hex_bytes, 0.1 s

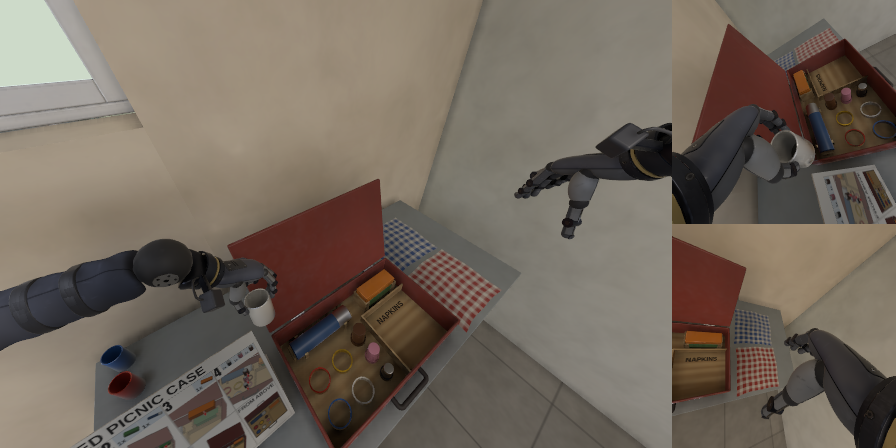R 394 264 334, 0 100 0, -5 0 100, 96, tips 15 -12 123, 21 106 124, 4 106 125, -13 107 122, -28 104 102. L -179 473 266, 3 99 -10, -66 -6 -75, 47, tips 15 -15 124, 24 -77 125, 6 -77 125, -10 -42 56, -22 -41 51. Base. Head -3 42. Camera 828, 0 67 75, 100 0 0

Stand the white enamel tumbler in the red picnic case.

8008008008008008000008008008008008008008008008008008008008008008008CA7758917F17F67F1AA9800800800800800800800800800800800800800800800800800800800800
